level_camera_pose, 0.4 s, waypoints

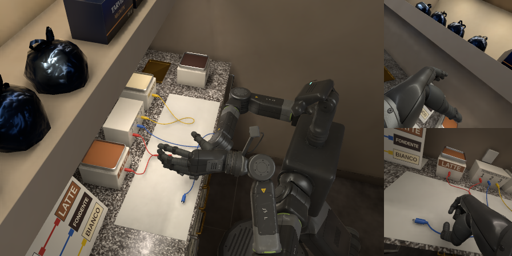R 27 1094 795, -12 94 -32, -92 2 40, 12, tips 17 28 107, 17 67 108, 6 44 74, -10 41 66, -21 39 60. L -6 649 589, -68 15 72, 73 21 65, 96, tips 15 12 123, 21 -106 124, 4 -106 125, -13 -107 122, -28 -104 102. Base. Camera 2046, 3 71 70, 100 -4 0
R507773449488594468408502540012t500500500i500500500m500500500r500500500l500500500 L499662397432515572573521565096t500500500i500500500m500500500r500500500l500500500 B500500500

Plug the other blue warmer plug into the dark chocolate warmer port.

R506780435493594468402500522012i499501500 L499662397432516572573521565096
